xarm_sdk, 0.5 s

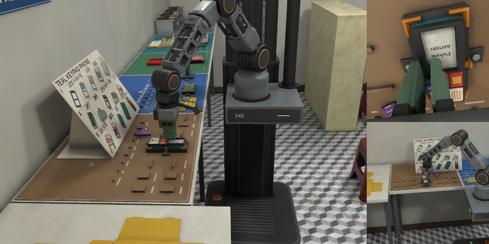R 453 -276 45, 0 0 -100, 100 4 0, 10. Base. Camera 1521 -44 580, -90 -16 -41, -14 99 -6
arm.set_servo_cartesian([452.7, -276.4, 45.2, 179.9, 0.2, 92.1])
arm.set_gripper_position(94)
base.move(0.0, 0.0, 0.0)

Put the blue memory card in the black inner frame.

arm.set_servo_cartesian([452.8, -276.4, 42.3, 179.9, 0.2, 92.1])
arm.set_gripper_position(148)
base.move(-0.1, 0.0, 0.0)
